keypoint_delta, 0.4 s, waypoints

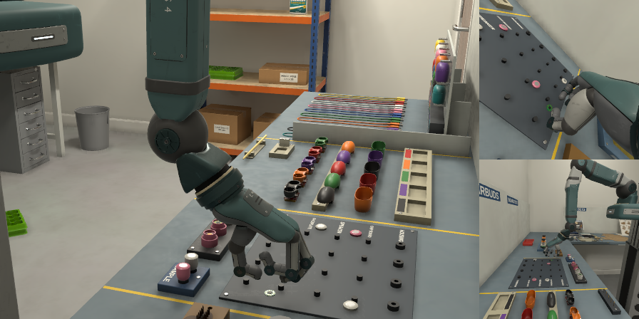R 44 404 681, 3 100 -1, 96 -3 -27, 12, tips 17 28 107, 18 66 108, 6 43 74. Camera 1227, 0 32 95, 100 -1 0

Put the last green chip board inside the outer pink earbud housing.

R500525502497500500506499497t500500500i500500500m500500500
